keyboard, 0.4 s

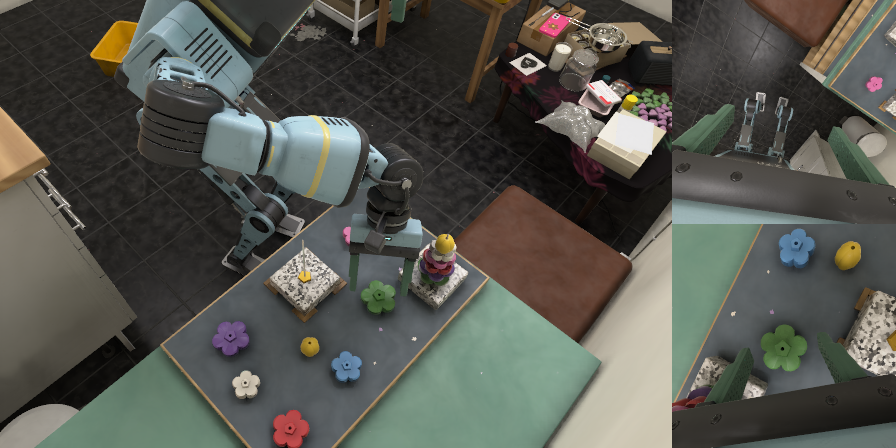R 90 767 397, -5 89 -45, -100 0 10, 75. L 139 490 806, 0 100 0, -42 0 -91, 110. Base. Camera 835, 2 83 56, 100 -2 0

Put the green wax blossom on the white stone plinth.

R> d1 f5 s1
